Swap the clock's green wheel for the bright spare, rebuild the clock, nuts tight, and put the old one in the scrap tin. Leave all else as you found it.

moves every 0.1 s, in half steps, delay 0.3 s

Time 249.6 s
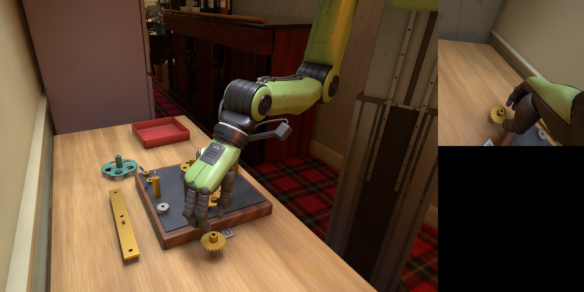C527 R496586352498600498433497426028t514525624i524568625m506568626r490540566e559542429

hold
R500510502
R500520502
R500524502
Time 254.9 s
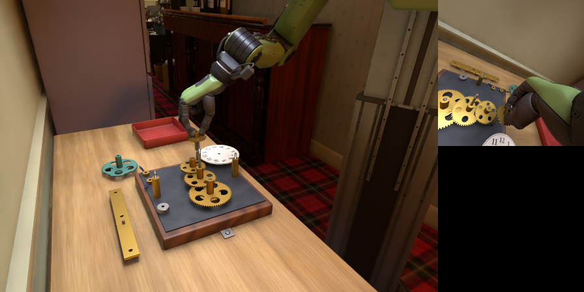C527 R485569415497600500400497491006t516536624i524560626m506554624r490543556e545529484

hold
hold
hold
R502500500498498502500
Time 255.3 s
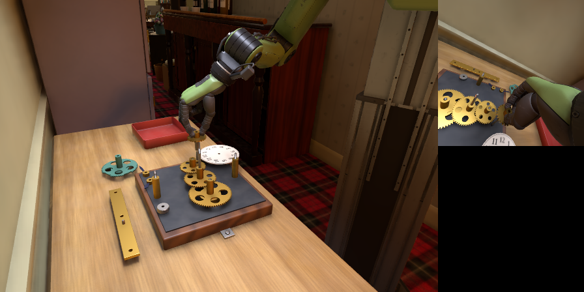C527 R485569415497600500400497491006t515536624i524559626m506554625r490543556e545529484

hold
R502500500498496504500
R500500500498494504500
R502502502498494504500
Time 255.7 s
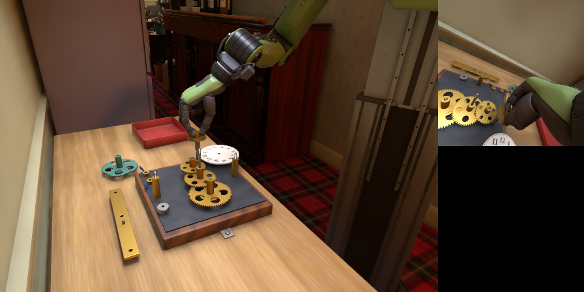C527 R485569415497600499401497490006t515536624i524559626m506554625r490543556e545529484

R502502502498494504500t503513496m500499500
R502500502496494503500
hold
R500500500498498502500
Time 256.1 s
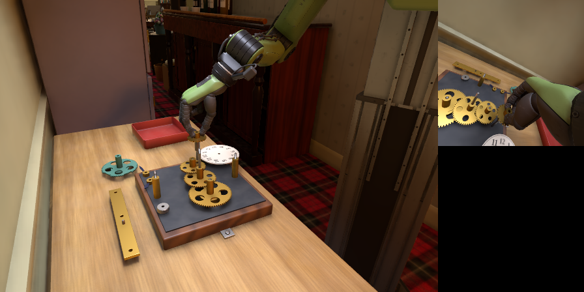C527 R486570415495600498401494487006t515536624i524559626m506554625r490543556e545527487

R500500498500498500500
hold
hold
R500500500500498500500
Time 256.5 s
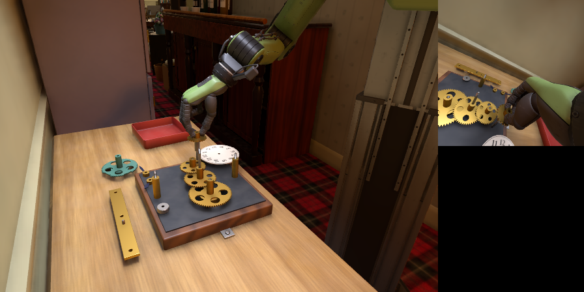C527 R485570415493600495402492484006t515536624i524559626m506555625r490543556e545526489

R500500500502496500500
R500502502504494502500
R500502500504494502500
R500502500502494500500
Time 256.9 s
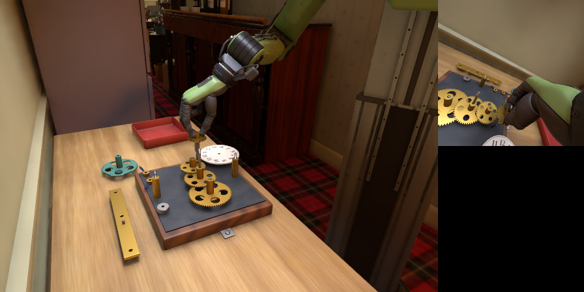C527 R485570415493600496402492483006t515536624i524559626m506555625r490543556e545526489

R502504500502496500500
R502508500500496500500
R500508500
R500506500500498500500
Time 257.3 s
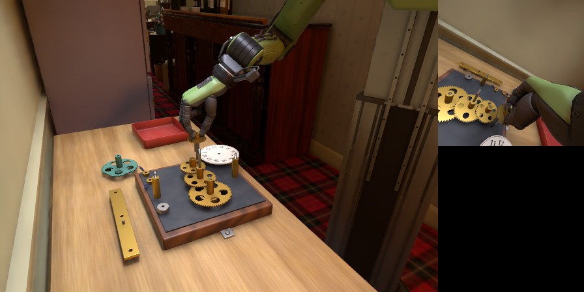C527 R485570416492600498403492479006t515536624i524559626m506555625r490543556e545525490

hold
hold
hold
R500510500500496500500
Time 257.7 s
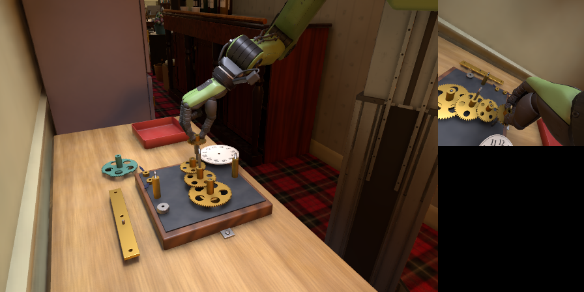C527 R485572416492600498403492477006t515536624i524559626m506555625r490543556e546525490

R500526500500492500500
R500540500500488500500
R502544500500488500500
R502540500500490500500
R500528500500492500500
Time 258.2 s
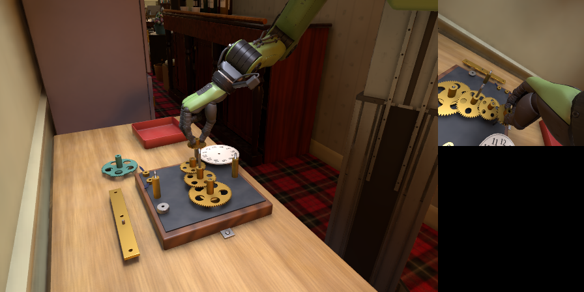C527 R485575416492600498404492474006t515536624i524559626m506555625r490543556e547526490

R500516500t504513496i497487495
hold
hold
hold
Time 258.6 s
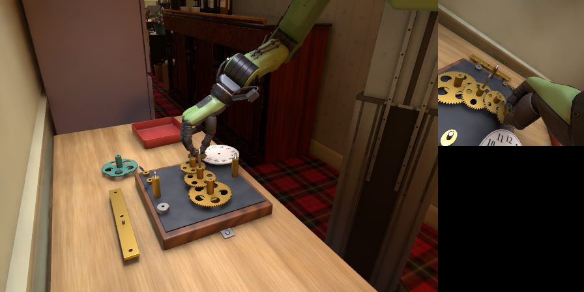C527 R485583416492600497406492467006t515536624i524559626m506555625r490543556e550528489

hold
Rt503510497i498491497m500499500
Rt501503499i499497499
Rt500499500i500501500m500501500
Rt500498500i500502500m500503500
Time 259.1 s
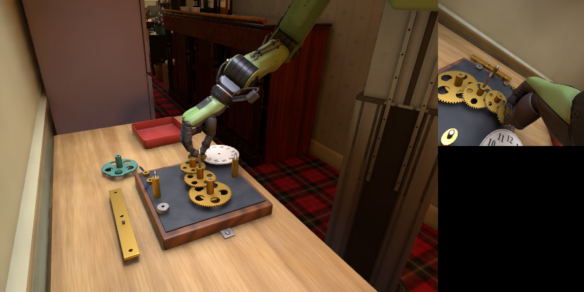C527 R485583416492600497406492467006t516536624i524559626m506555625r490543556e550528489

Rt500497500i500503500m500504500
Rt500496500i500504500m500505500
Rt499490500i500507499m500512500r500498504
Rt499489500i500505499m500510500r500497506
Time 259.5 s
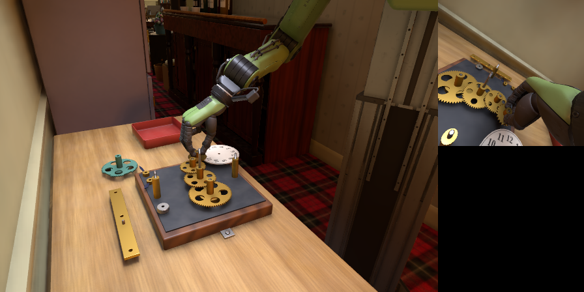C527 R485583416492600497406492467009t516534624i524561626m506555625r490543556e550528489

Rt499489500m500507500r500497507
Rt499494500r500499506
Rt500501500r500500504
Rt500504500r500501503
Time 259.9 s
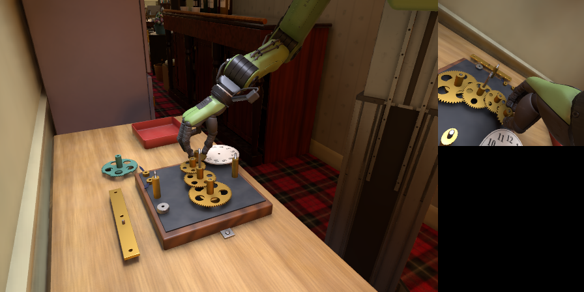C527 R485583416492600497406492467025t515527624i524567625m506566625r490541559e550528489

hold
Rr500500501
hold
R500498500t500495500i500505500m500506500
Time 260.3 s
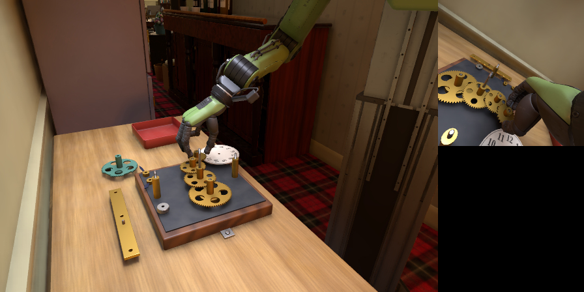C527 R485583416492600497406492467030t515523624i524568625m506568625r490540565e550528489

R500486500500502500500t500492500i500508500m500508500
R498474498500506500500
R492466487500510500500
R481468475502512498500
R465476457502512498500
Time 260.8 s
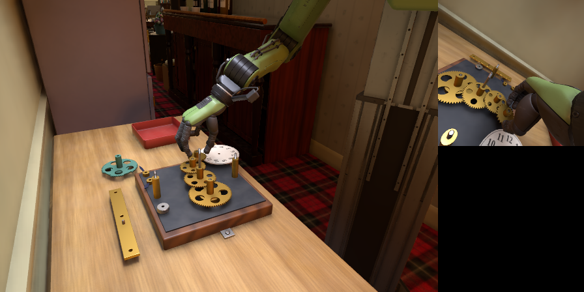C527 R485582416492600497406492468036t515522624i524572625m506573625r490540566e550527489

R453486442502508498500
R441488428502504496500
R435488421502500496500
R432488419502498496500
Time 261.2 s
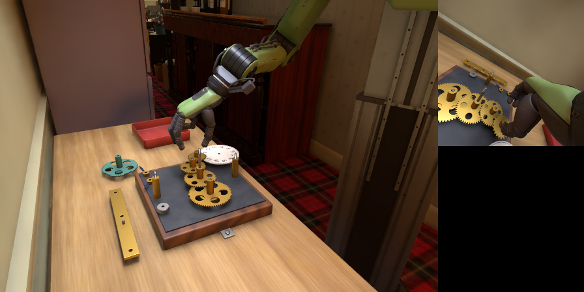C527 R482576411493600498403493475043t515518624i524576625m506576625r490540566e547530483

R432488419502494496500
R433492421502492498500
R437502423502490498500
R444524432502488498500
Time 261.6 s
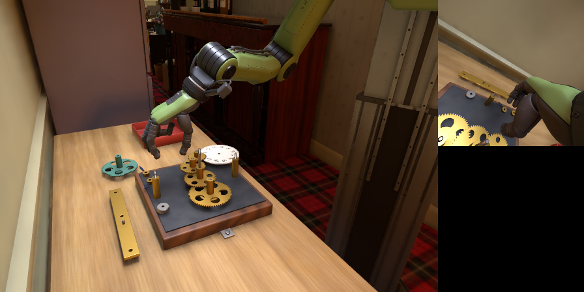C527 R469574395496600500403496476044t515517624i524576625m506576625r490540566e540536460

R451546441502486498500
R463566457500486500500
R472572468500488500500
R481568477500490500500
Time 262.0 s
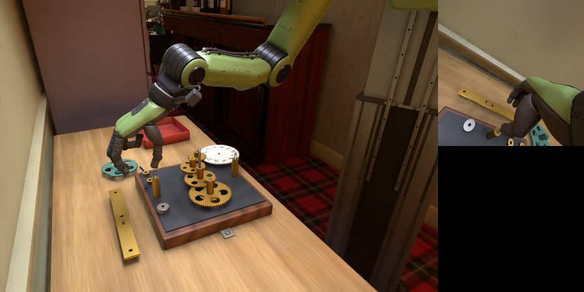C527 R456575379498600502405499469044t515517624i524576625m506576625r490540566e531534440

R484552484500494500500
R491536491500496500500
R495522495
R498510498
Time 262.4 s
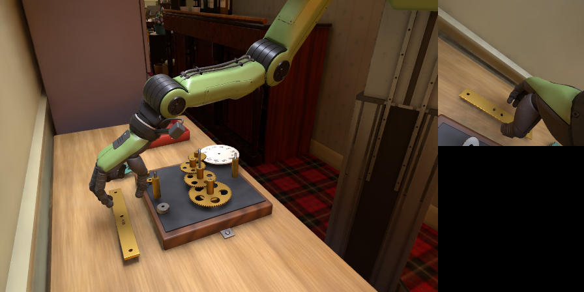C527 R450588372499600503408500461044t515517624i524576625m506576625r490540566e528530429

hold
R500500500
hold
R500502500
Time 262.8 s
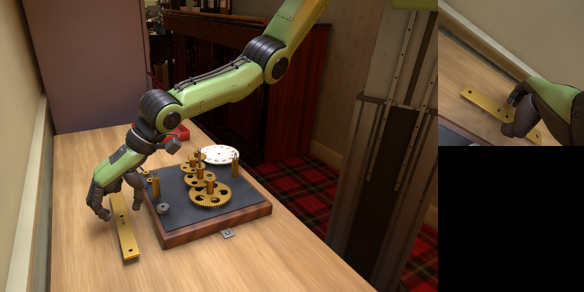C527 R448594370499600503409500459044t515517624i524576625m506576625r490540566e526529425

R498510502
R498518502500498500500
R498522502
R500520500
R500512500
hold
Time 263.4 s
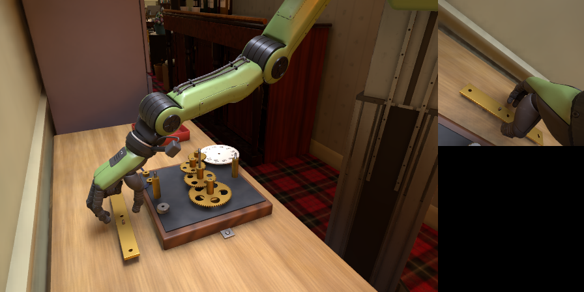C527 R448596370499600503409500459044t515517624i524576625m506576625r490540566e526528424

hold
hold
hold
hold
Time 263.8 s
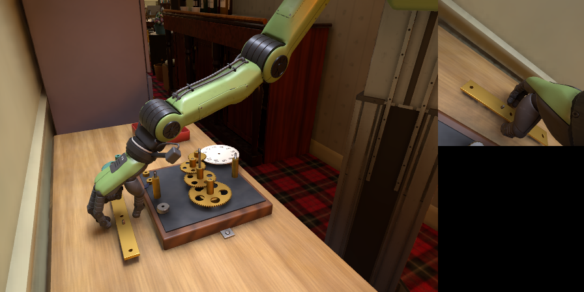C527 R448599370499600503409500458044t515517624i524576625m506576625r490540566e525527423

R500500502
hold
hold
R500500500
hold
hold
R500500498
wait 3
Rt500505500i500496500m500495500
hold
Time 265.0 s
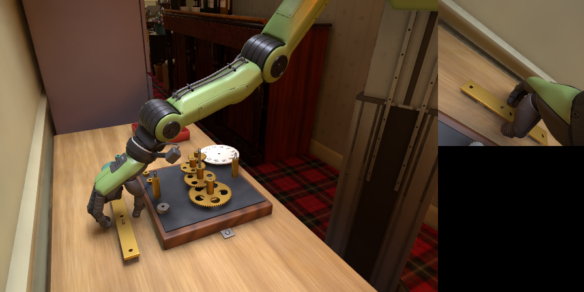C527 R448599370499600503409500458044t515517624i524576625m506576625r490540566e525527423

Ri500496500m500495500
Rt500504500i500496500m500495500
Ri500496500m500495500
Rt500503500i500496500m500495500
Rt500503500i500496500m500495500
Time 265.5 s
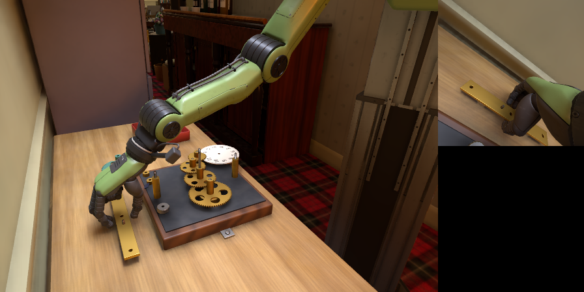C527 R448599370499600503409500458034t515522624i524572625m506571625r490540566e525527423

Rt500503500i500496500m500498500
Rt500504500i500496500m500500499
Rt500499500i500496500m500501499
R502500500t501507499i499498500m500495499r500500499
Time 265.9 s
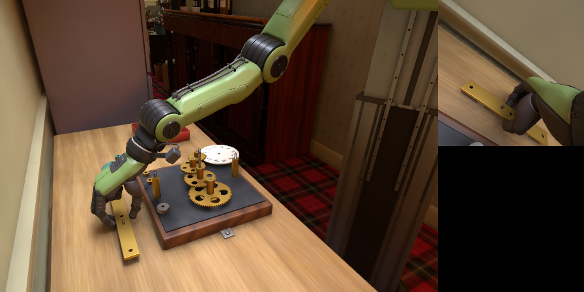C527 R448599370499600503409500458027t515525624i524567625m506566626r490540566e525527423

Rt501515496i498494498m500491497r500500497
Rt502522493i498491497m499489496
Rr500500497
Ri499490497m499489496r500500497
Rt501520494
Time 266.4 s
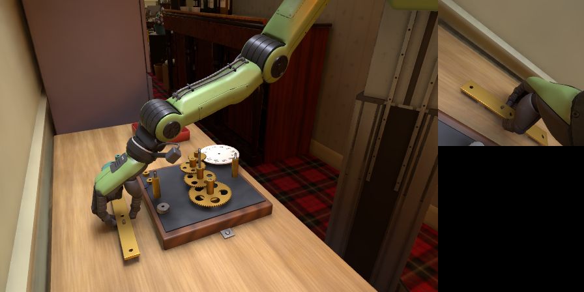C527 R448599370499600503409500458024t515526624i523565625m507565625r490540564e525527423

R500496498r500500497
R500490498
R500482500t501521494r500501497
R500472500500502502500
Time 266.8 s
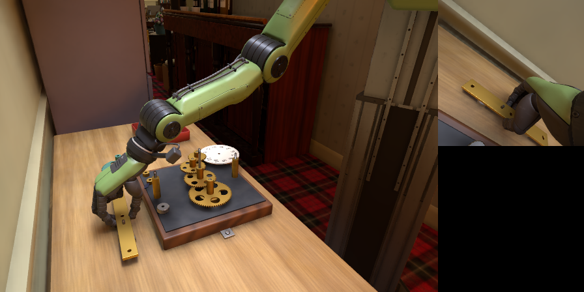C527 R448599370499600503409500458023t515527624i523565625m506564625r490540561e525527423

R500472500
R500472498r500501498
R500480498500502500500
hold
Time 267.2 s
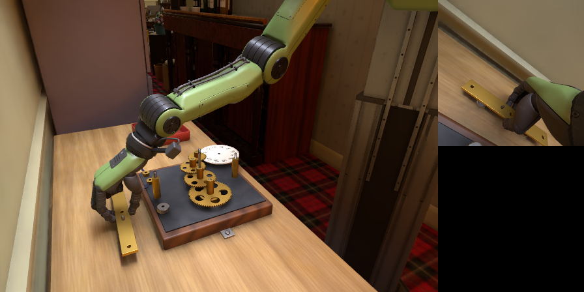C527 R448595370499600503409500459023t515527624i523565625m506565625r490541558e526528425

Rr500501499
hold
hold
hold
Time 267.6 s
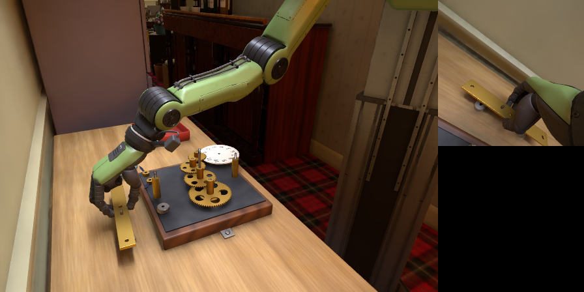C527 R448592370499600503409500460023t515527624i523565625m506565625r490542556e526529426

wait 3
R502494498
R502482498e500486500
R502468500e500468500
R500452500e500456500
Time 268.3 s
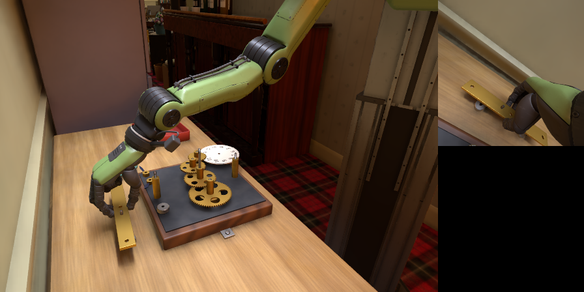C527 R448592370499600502409500460023t515527624i523565625m506565625r490543556e526529426

R500444500e500456502
R500444500e500458502
R502452500e500458502
R502454500t500521494e500458500
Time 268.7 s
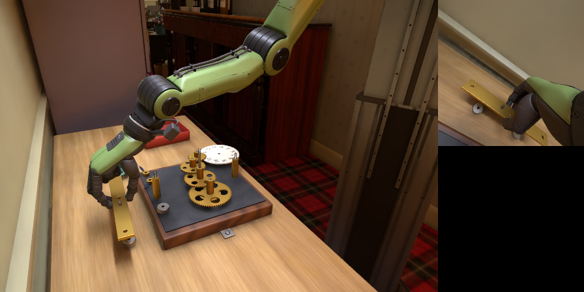C527 R448585370499600502409500460023t515527624i523565625m506565625r490543556e526524426

R502456500e500456500
R500452500e500454500
R500454500e500454500
R500454498e500456498
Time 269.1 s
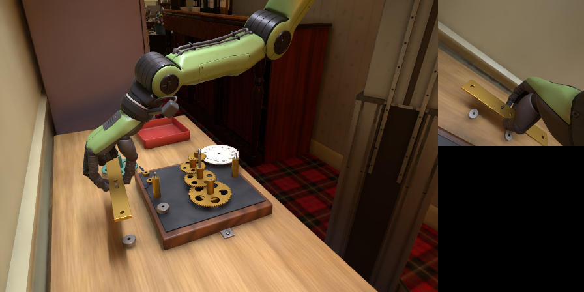C527 R448575370499600503408500460023t515527624i523565625m506565625r490543556e526515426

R502462500e500456498
R502472500e499462496
R502488500
hold
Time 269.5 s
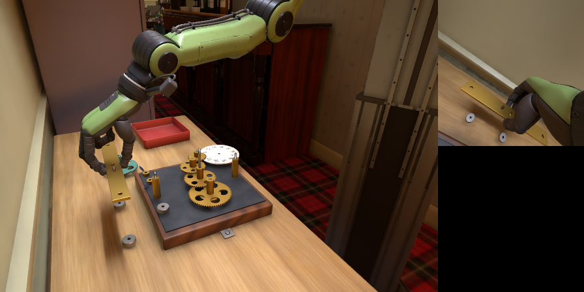C527 R448566370499600502409500460023t514527624i523565625m506565625r490543556e526505426

hold
hold
hold
B500500502
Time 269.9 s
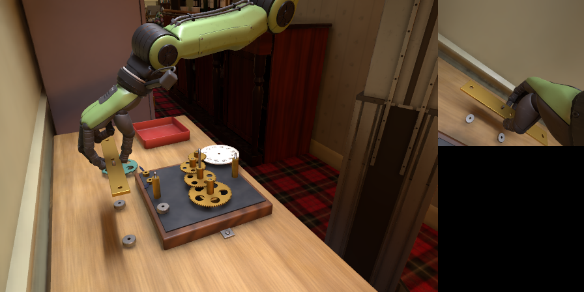C527 R448564370499600502409500460023t514527624i523565625m506565625r490543556e526501426

B500500512
B500500528
R501498496 B500500546
R503498494 B500500560
R503496494 B500500569
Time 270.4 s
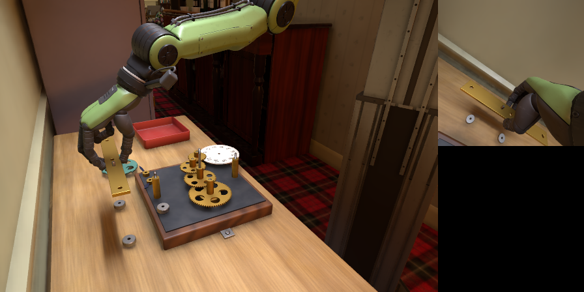C527 R449564369499600502409500459023t514527624i523565625m506565625r490543556e526501425

R502496496 B500500573
B500500572
B500500568
B500500559
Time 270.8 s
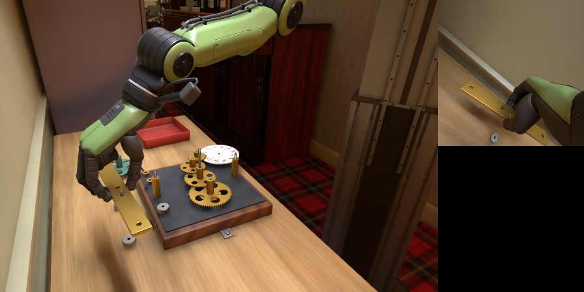C527 R460564342499600502417500445023t514527624i523565625m506565625r490543556e528501411

R500496502500500500500 B500500547
B500500532
B500500515
R499498504
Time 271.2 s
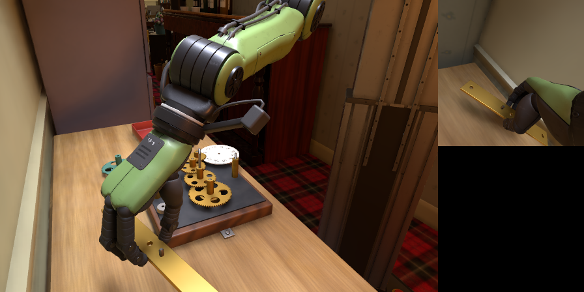C527 R480564314498600502429500430023t514527624i523565625m506565625r490543556e533500393

hold
hold
Rt502521493i499491497m500488495
hold
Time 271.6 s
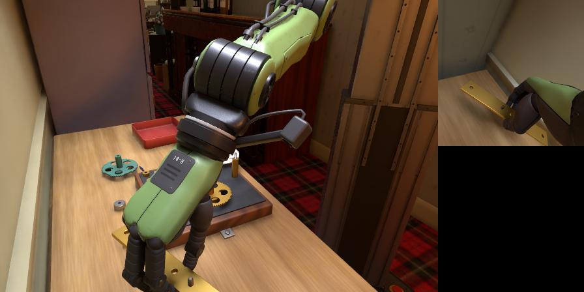C527 R487564306498600502433500426023t514527624i523565625m506565625r490543556e535501389

hold
hold
R501496508500504498500
R500496516501510496500
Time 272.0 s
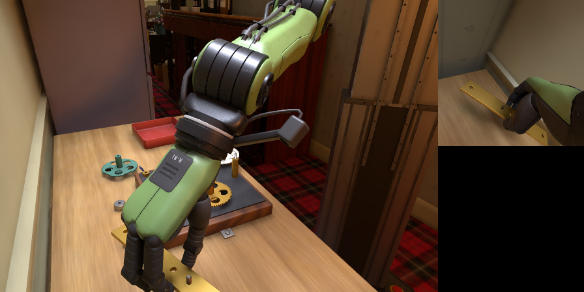C527 R486564306498600502433500426023t514527624i523565625m506565625r490543556e535501389

R498498528503516492500
R500496534503520490500
R498496544504526488500
R497496552505532489500
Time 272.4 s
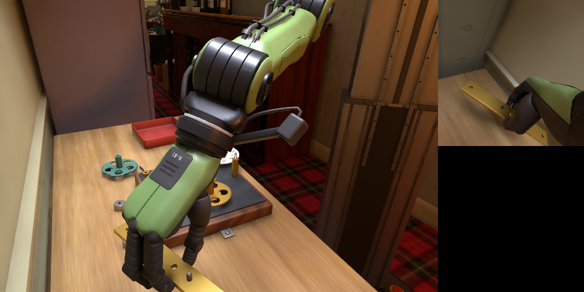C527 R486564308500600502431501428023t514527624i524565625m506565625r490543556e535501390

R497496556505534489500
R501496559505536489500t503520494
R501498559503536490500
R499496558503536492500
